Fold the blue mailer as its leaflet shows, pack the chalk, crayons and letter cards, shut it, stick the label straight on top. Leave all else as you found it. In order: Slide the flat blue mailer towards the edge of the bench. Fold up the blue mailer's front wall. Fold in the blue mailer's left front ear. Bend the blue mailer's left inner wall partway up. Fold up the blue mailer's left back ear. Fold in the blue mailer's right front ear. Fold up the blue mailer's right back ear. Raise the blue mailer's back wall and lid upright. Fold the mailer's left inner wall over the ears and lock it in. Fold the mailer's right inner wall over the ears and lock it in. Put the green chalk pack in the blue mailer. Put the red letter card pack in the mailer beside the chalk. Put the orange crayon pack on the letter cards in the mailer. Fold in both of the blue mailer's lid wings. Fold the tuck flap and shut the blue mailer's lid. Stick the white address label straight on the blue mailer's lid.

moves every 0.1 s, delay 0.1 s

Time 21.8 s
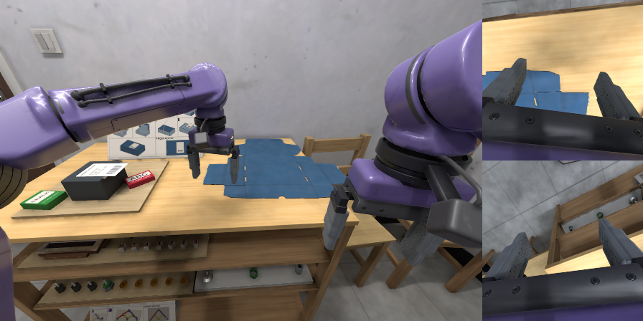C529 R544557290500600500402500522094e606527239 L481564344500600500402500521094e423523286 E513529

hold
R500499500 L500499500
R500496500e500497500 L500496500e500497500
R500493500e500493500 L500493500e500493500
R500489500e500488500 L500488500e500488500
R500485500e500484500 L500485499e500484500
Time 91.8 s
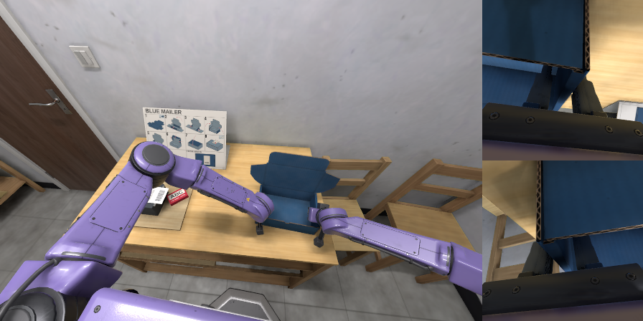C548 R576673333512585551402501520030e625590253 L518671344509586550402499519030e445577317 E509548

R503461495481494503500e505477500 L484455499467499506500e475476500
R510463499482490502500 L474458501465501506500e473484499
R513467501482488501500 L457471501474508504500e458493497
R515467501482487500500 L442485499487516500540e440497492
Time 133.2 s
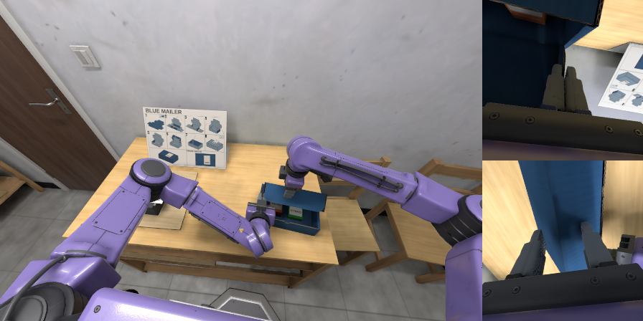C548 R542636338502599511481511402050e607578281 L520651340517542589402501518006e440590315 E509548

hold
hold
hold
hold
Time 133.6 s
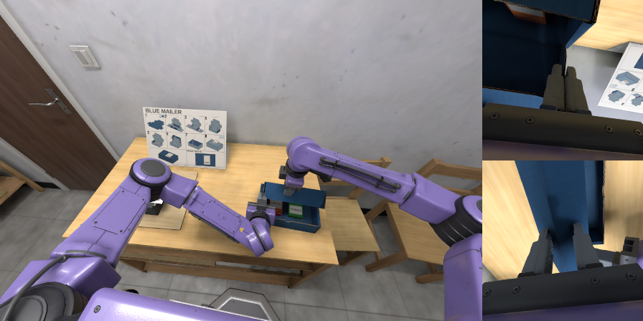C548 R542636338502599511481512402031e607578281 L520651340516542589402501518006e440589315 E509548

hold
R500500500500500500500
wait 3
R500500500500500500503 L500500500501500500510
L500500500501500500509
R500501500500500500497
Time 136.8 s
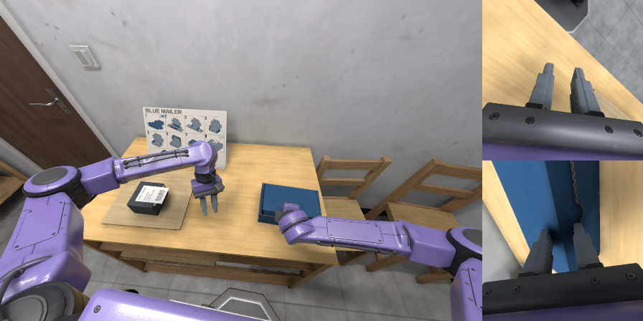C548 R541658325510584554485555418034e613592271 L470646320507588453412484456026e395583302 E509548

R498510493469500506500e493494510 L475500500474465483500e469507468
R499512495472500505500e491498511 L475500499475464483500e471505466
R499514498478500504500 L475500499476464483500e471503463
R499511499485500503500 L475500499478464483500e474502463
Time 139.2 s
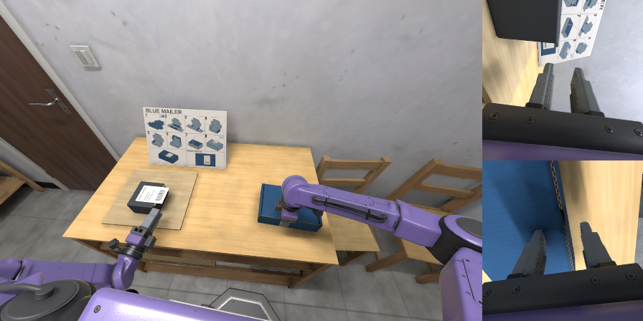C548 R540664323501600506483506402048e609590276 L417658327519501598506400500026e369583261 E509548

hold
hold
hold
hold
hold
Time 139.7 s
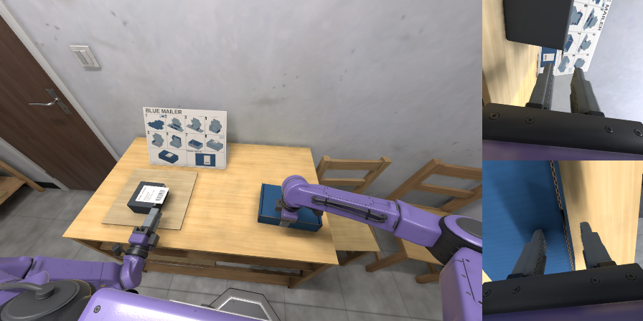C548 R540664323501600506483506402048e609590277 L416659328511502599501400502026e369585263 E509548

L502499502
hold
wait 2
R502488501499500500500 L501500511
R505474503 L502501522e502505503
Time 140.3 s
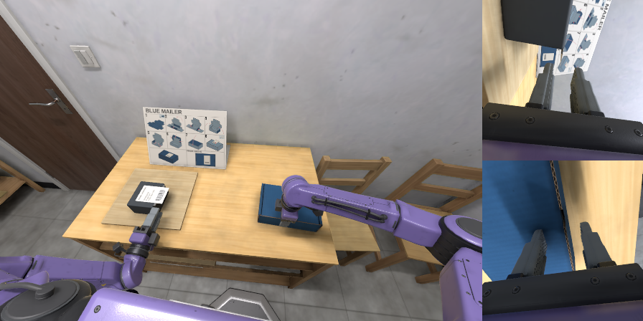C548 R540664323501600506483506402048e609589277 L417658328511502599501400502026e369585263 E509548

R513469510499500500500 L503500528
R523476516498500500500 L503501525500500500500
R531486521e508494493 L503500522
R535491524498500500500e508498492 L503500520
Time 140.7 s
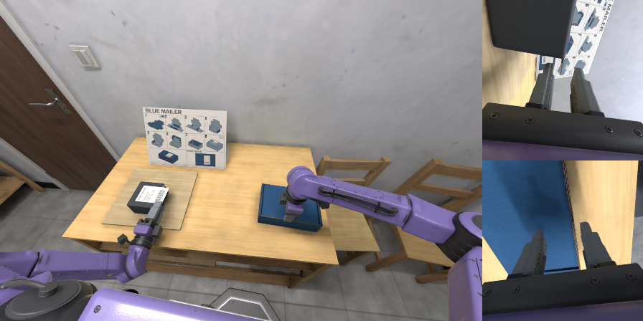C548 R546654326501600504483504402048e612584275 L418659337511501599501400501026e370587265 E509548

R536495524 L501499514
R536496524499499500500 L501500507500500500474
R536496524499499500500
R535496524
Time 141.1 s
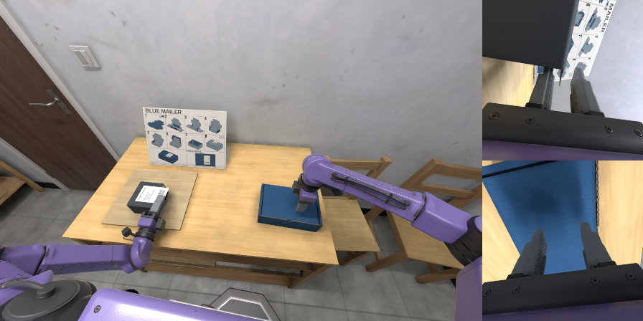C548 R557653334500600502483502401048e614584273 L418659342511501599501400501020e371588266 E509548

R536495524499500500500
R534496522499500500500e500501500
R523497515
R510499507
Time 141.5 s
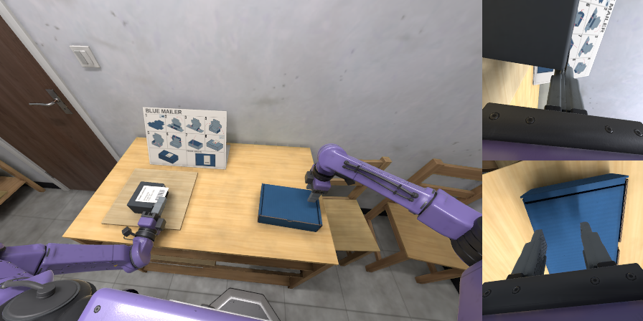C548 R571651343500600500484500401048e614583273 L418658342511501599501400501000e371588266 E509548

hold
R500500500
hold
hold
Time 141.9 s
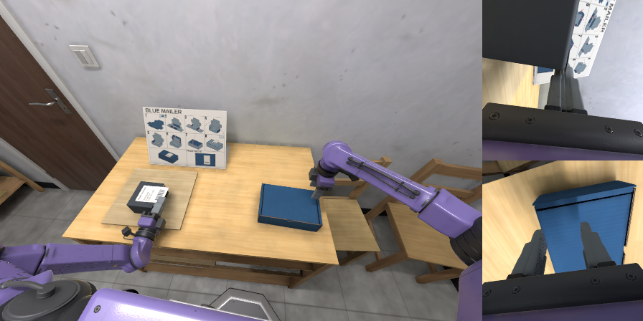C548 R572650344500600500484500401048e614583273 L418658342511501599501400501000e371588266 E509548

hold
L499500499
L499501498
hold
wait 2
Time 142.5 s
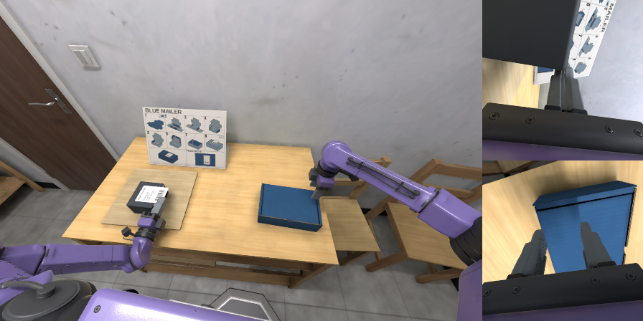C548 R572651344500600500484500401048e614583273 L418659341511501599501400501000e371588265 E509548

L501494499
L503487498
L506477498500500499500
L511472497500502498500
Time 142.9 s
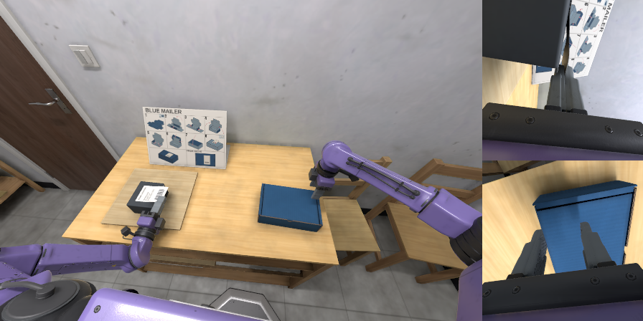C548 R572650344500600500484500401048e615583273 L419656341511501599501400501000e370587265 E509548

L529470496500507492500
L549473494500513485500
L565480492498519480500
L571486492497523479500
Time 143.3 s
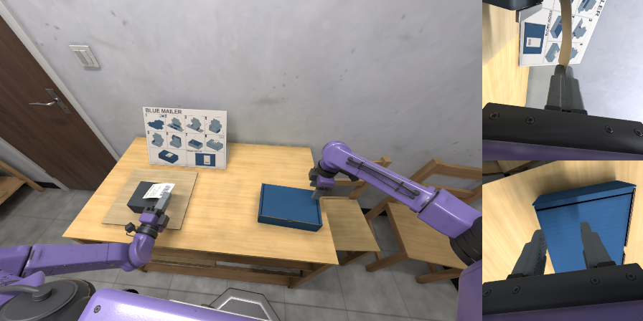C548 R572650344500600500484500401048e614583273 L430646340521500598489401502000e369583262 E509548

L572492491496526481500
L573496491497527483500
L573499491497528486500
L573501491497529489500e515521524
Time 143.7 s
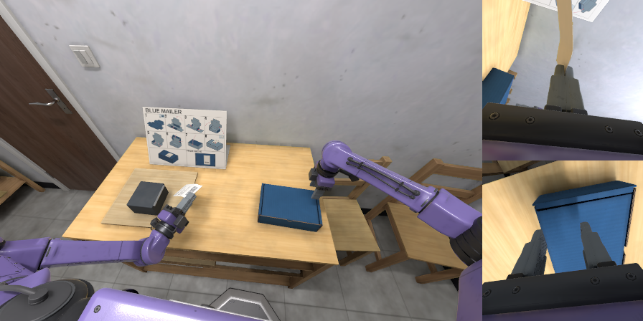C548 R572650344500600500484500401048e614583273 L460643336553495585467407515000e372589270 E509548

L573501491497530491500
L573501491498531494500
L573501491500532497500
L573501491502533501500
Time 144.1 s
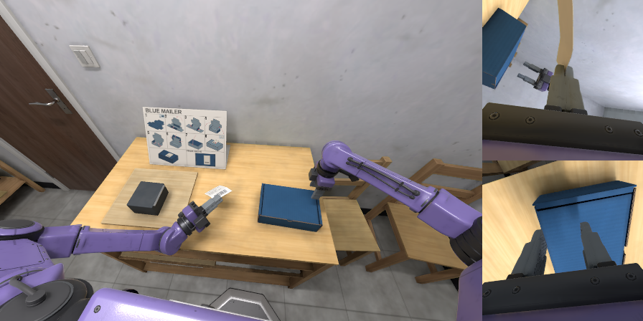C548 R572650344500600500484500401048e614583273 L483643334576491564466410528000e377594277 E509548

L573501491505534505500
L573501492507535509500
L573503492510535515500
L572505492513533521500
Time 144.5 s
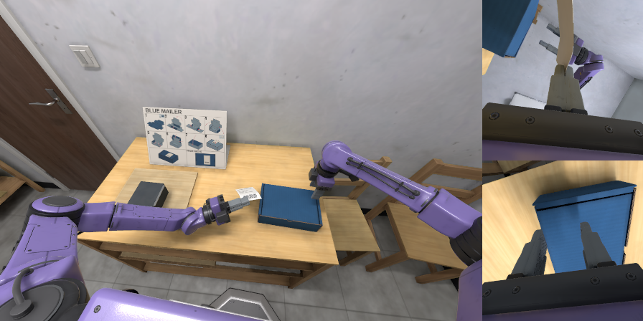C548 R572650344500600500484500401048e615583273 L512643330598495521488406532000e395596298 E509548

L570508492518530526500
L566511492521526528500
L564516492523521527500
L560519493522515523500
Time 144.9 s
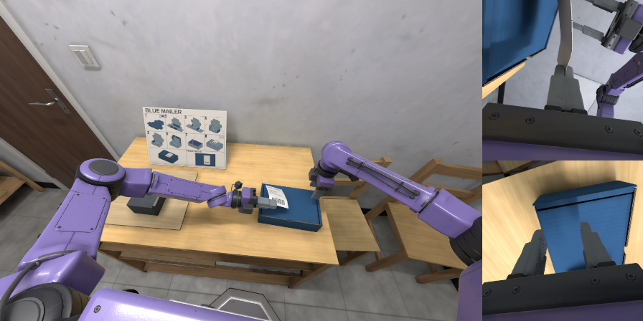C548 R572651344500600500484500401048e614583273 L534646327597521492522403510000e413585311 E509548

L541514495515509515500
L520507498
L503502500502500502500
hold
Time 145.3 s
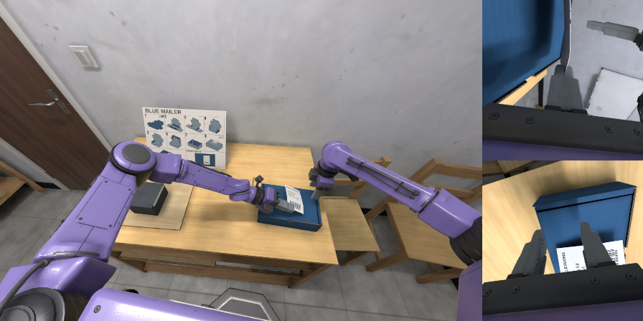C548 R572651344500600500484500401048e614583273 L547651326591540487539408491000e433577317 E509548

hold
hold
hold
hold
